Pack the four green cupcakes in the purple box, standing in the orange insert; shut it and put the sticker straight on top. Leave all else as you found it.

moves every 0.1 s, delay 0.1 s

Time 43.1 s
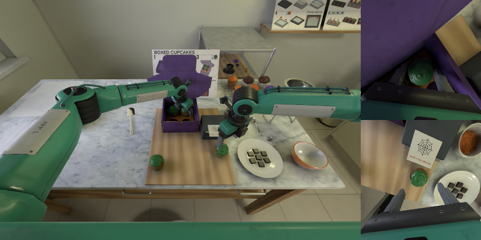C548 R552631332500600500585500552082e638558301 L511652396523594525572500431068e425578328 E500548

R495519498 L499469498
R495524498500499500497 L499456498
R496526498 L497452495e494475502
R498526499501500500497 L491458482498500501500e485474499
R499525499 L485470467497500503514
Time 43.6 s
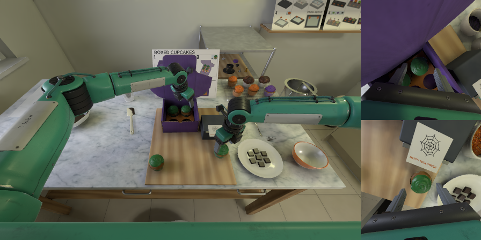C548 R551644332500600500585500553073e635565303 L510631393523594524573500431068e420566329 E500548

R499521498500500500497 L479485456496500504500
R499516498 L477498451495500504500
R499508499500500500497e499505501 L476505449495500504500e474496492
Re499497502 L476505449495500505500
R499499499501500500497 L476504449495500505500
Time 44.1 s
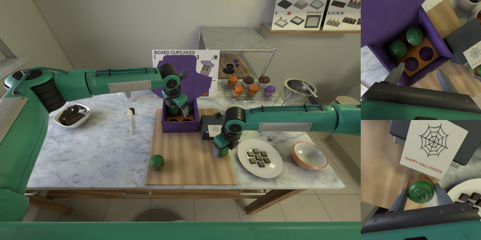C548 R551652332500600500585500552067e635568304 L499629368515597517573500431082e404562324 E500548

L476505448495500505500
R499499499500500500497 L476505448494500505500
L477505449494500505500e481498492
L477505449495500505500e481498491
R500499499500500500497 L477505449495500505500e482500491
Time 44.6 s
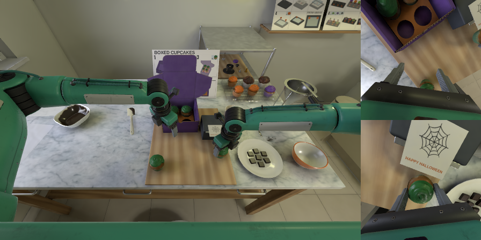C548 R551652332500600500585500552062e635568304 L487631341507599508573501431082e392561319 E500548

L477505450494500504500e484501491
R500499499500500500497 L479504453495500504500e486499491
L483503462496500504500
R499499500500500500497 L489502473497500503500
R500499500 L494501486
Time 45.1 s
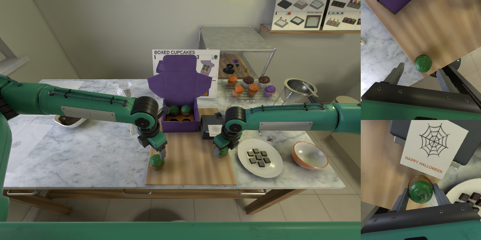C548 R551651332500600500585500552059e635568304 L477632319500600501573501431082e386560315 E500548

R500499499
R500499498500500500497
hold
hold
R499499499500500500497
hold
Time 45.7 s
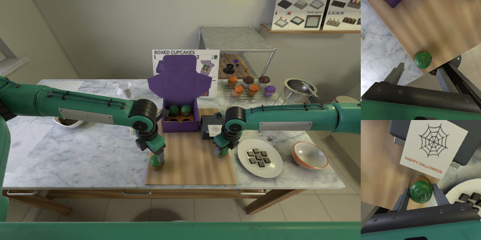C548 R551651332500600500585500552056e635568304 L477633318500600500573501431082e385560315 E500548

L501500499
R499499499501500500497
hold
hold
hold
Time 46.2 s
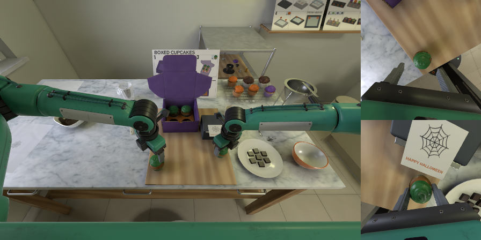C548 R551651332500600500585500552054e635568304 L477633318500600500573500431082e386560315 E500548

R500484499500500500497
R500468500
R500456499
R499449500
R494448506500499499500e495475504
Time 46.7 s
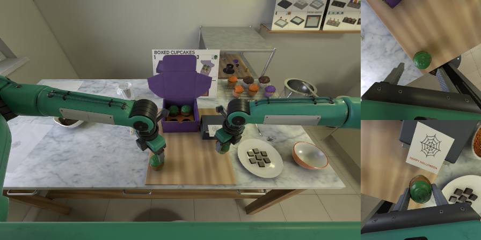C548 R551637332499600500585500552053e637560302 L477633318500600500573500431082e386560315 E500548

R487453514500497499500e488476511
R477468526499496500500e476485521
R469483536500494500500e467493528
R465495540500493500500e462499530
R465499540500493500500e458500529
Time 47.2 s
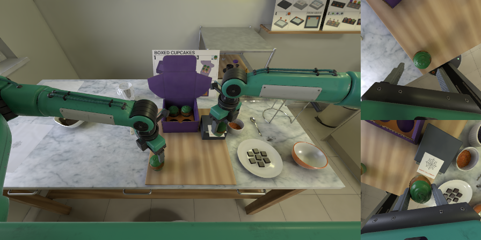C548 R540619345500600500581500559053e623553313 L477633318500600500573500431082e386561315 E500548

R465501540501493500500
R465501540501493500500
R465501540501493500500
R467503539501493500500
R473509532501495501500
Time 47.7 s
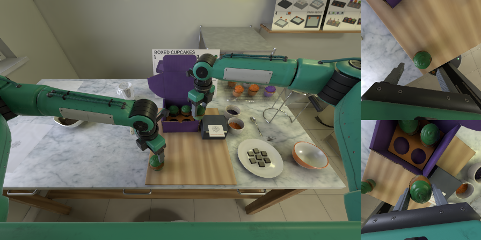C548 R521620368500600499572500569053e600555326 L477633318500600500573501431082e386560315 E500548

R480516523501496501500e471511510
R490522512e482512506
R498522503e491511503
R502514499e498509501
R501504499501500500500
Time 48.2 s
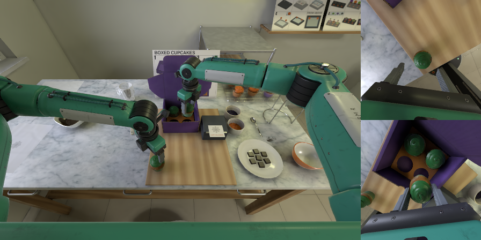C548 R514630376500600499569501573053e592560328 L477633318500600500573500431082e386560315 E500548

hold
hold
hold
hold
R502499499
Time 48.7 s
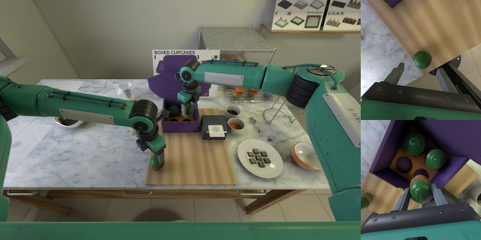C548 R513630376500600500569500573053e592561328 L477633318500600500573500431082e386560315 E500548

R503499499
hold
hold
hold
R499510498
R499521497
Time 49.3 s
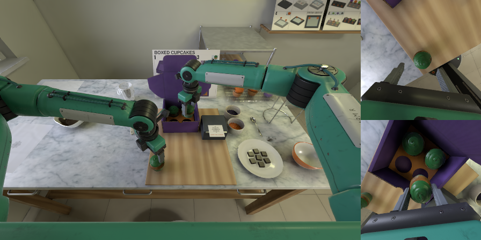C548 R514631376500600500569500573053e592562328 L477633318500600500573500431082e386560315 E500548

R499527497
R499528499
R500525499e494513501
R500520499e496509500
R501516498
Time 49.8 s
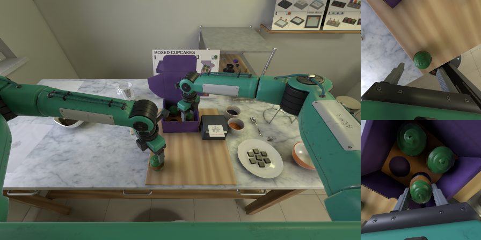C548 R513645376500600500569500573053e590568328 L477633318500600500573500431082e386560315 E500548

R501515498501500500515
R501509499
hold
hold
hold
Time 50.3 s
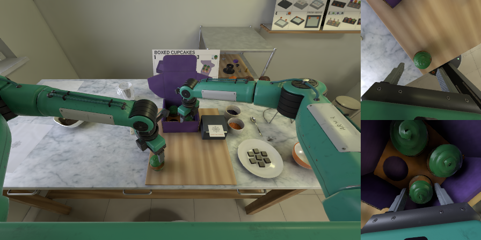C548 R514651376500600500569500573068e590571328 L477633318500600500573500431082e386560315 E500548

hold
R500486499 L502509498500500500497
R500471499 L503519498
R501460499e502480501 L502524499500501500497
R502453499e504475500 L501526499
R506451501500497502500e507477499 L501526498500500500497
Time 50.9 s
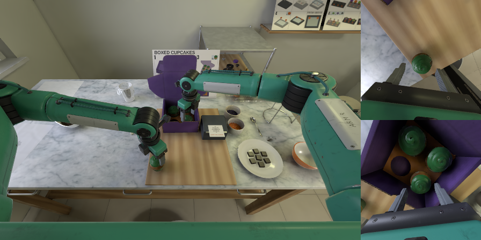C548 R514635376500600501569500573068e592563328 L478643318500600500572500431076e387567315 E500548

R511453503501494503500e515479495 L501524499
R519457506503490505500 L501520500500500500497
R525464508504487507500 L501516499
R528467509504486508500 L501509499501500500497
R528469509504485509500 L499506500
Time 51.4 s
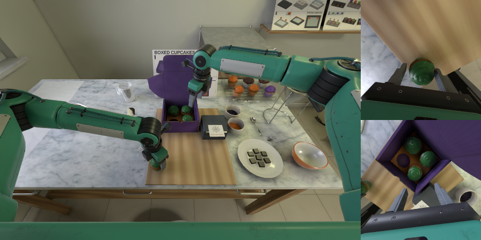C548 R524613380489599505553502585068e606555324 L478652318501600500572499431067e388572316 E500548

R526470510504485509500 L498505501501499501497
R526470510504485508500
R526470510504485508500e520495488 L498503501501500501497
R525471512504485507500e515495490
R521476520504485506500 L499502500501500501497
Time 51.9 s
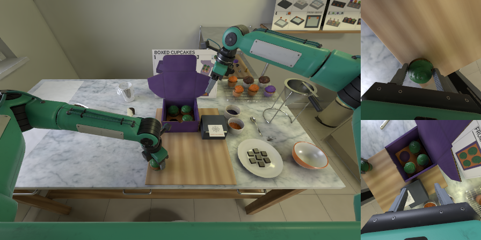C548 R539596386471596506526501597068e619552316 L478652318501600499572499431063e388572316 E500548

R514483530502485505500
R506492538501485503500
R500500540501487501500
R498502533501490500500
R498501522501493499500
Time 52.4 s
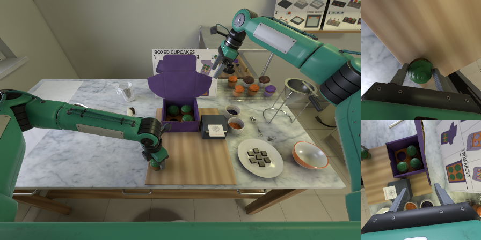C548 R543592405465594500501501600068e606554323 L478652317500600499572499430063e388572316 E500548

R499500510 L499501500
hold
L499501500
hold
R499499499500500500500
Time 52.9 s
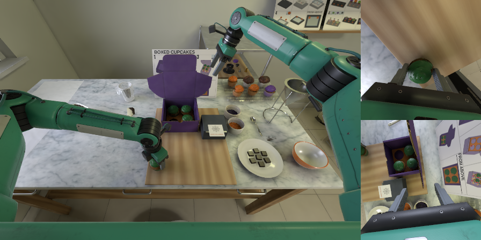C548 R542593408466594499498500600068e602554325 L478652318500600499572499431062e388572316 E500548

hold
hold
hold
L499494500
L499481500
L500466499501500500497e497479500
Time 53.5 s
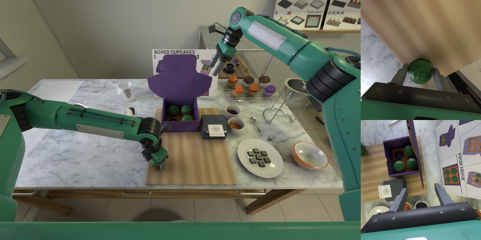C548 R542593407466594499498500600068e602554325 L478651318500600499572499431062e388570315 E500548

R500499498 L500456498e498472500
L501452500
L502451505500500501497
L505457517
L508471531
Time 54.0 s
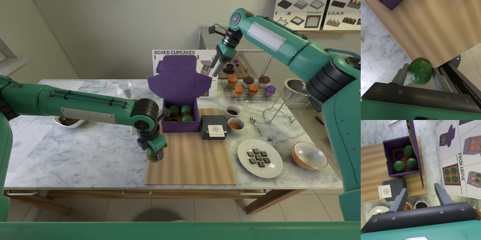C548 R542593408466594499498500600068e602554325 L479627320500600500572500431059e387557316 E500548

L511484541500500500497
L513494546e518496510
L513499547500499500500
L513500547500499500497
L513500547
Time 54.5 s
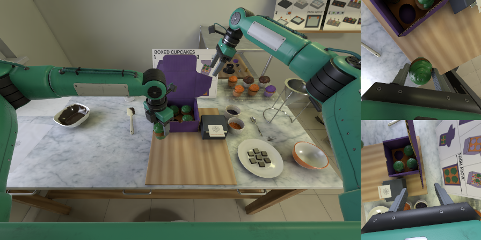C548 R542593407466594499498500600068e602554324 L485621344500600499573500431057e397554320 E500548

L513501547
L513502546e527502511
L512502546501500500497
L510505540
L508514529
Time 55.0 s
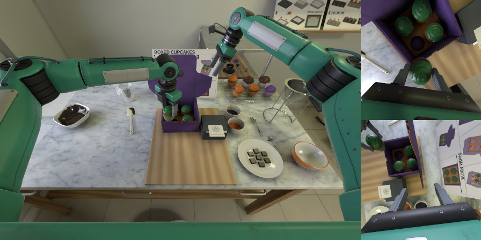C548 R542593407466594499498500600068e602554324 L491622370499600499573500431055e411557326 E500548

L505520518
L501522507501500499497
L499517500
L499508498501500500500
hold
